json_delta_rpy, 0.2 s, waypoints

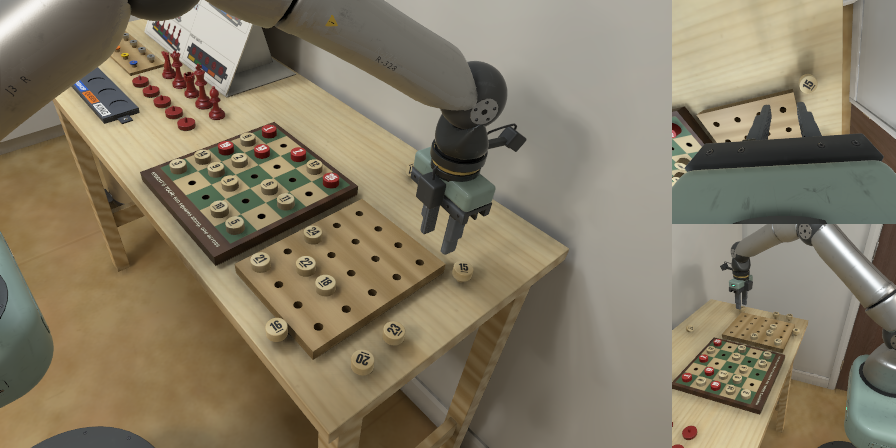R 631 -259 71, 0 0 -100, -15 -99 0, 37. Camera 159 -577 588, 48 56 -68, 78 -63 4

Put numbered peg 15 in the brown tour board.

{"arm": {"position": {"x": 13.1, "y": -33.1, "z": -9.0}, "rotation": {"roll": -0.4, "pitch": -0.3, "yaw": -3.0}}}
